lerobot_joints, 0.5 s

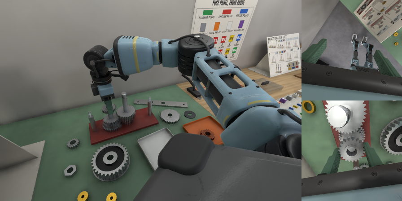R joints 130 48 -109 83 -79 84 -30, 570 -339 128, 1 -1 -100, -89 46 -1, 53. L joints 5 144 44 95 141 -94 37, 425 261 398, 0 0 -100, 0 -100 0, 110. Torso joints 428. Base. Head -54 36. Camera 154 -71 494, 48 -65 -58, -81 -59 0
{"right_j1.pos": 130.4, "right_j2.pos": 47.7, "right_j3.pos": -109.3, "right_j4.pos": 83.0, "right_j5.pos": -78.9, "right_j6.pos": 84.2, "right_j7.pos": -29.7, "right_grip.pos": 48, "left_j1.pos": 4.8, "left_j2.pos": 144.1, "left_j3.pos": 43.6, "left_j4.pos": 94.8, "left_j5.pos": 140.8, "left_j6.pos": -94.3, "left_j7.pos": 37.4, "left_grip.pos": 100, "t1.pos": 428.3, "forward.pos": 0.0, "left.pos": 0.0, "turn_left.pos": 0.0, "pan.pos": -53.7, "tilt.pos": 35.7}

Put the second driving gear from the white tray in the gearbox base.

{"right_j1.pos": 129.1, "right_j2.pos": 47.8, "right_j3.pos": -109.5, "right_j4.pos": 83.1, "right_j5.pos": -79.6, "right_j6.pos": 82.9, "right_j7.pos": -29.6, "right_grip.pos": 40, "left_j1.pos": 4.8, "left_j2.pos": 144.1, "left_j3.pos": 43.6, "left_j4.pos": 94.8, "left_j5.pos": 140.8, "left_j6.pos": -94.3, "left_j7.pos": 37.4, "left_grip.pos": 100, "t1.pos": 428.3, "forward.pos": -0.1, "left.pos": -0.1, "turn_left.pos": 0.0, "pan.pos": -53.6, "tilt.pos": 35.7}
